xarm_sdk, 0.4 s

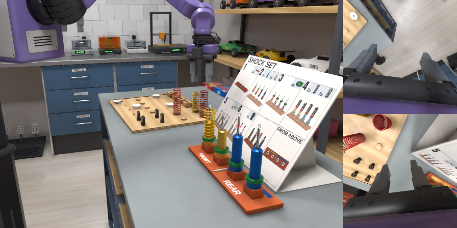R 395 -533 999, 0 0 -100, -4 -100 0, 45. L 490 166 1153, 0 0 -100, 0 100 0, 94. Base. Camera -593 -950 1220, 83 45 -31, 48 -88 0
right.set_servo_cartesian([394.8, -533.4, 999.4, 180.0, 0.1, -2.2])
right.set_gripper_position(410)
left.set_servo_cartesian([490.0, 165.7, 1153.0, 180.0, 0.0, 180.0])
left.set_gripper_position(850)
base.move(0.0, 0.0, 0.0)

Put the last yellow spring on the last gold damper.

right.set_servo_cartesian([491.1, -478.0, 981.6, 180.2, -0.1, 3.5])
left.set_servo_cartesian([489.7, 165.4, 1153.2, 180.0, 0.0, 180.0])
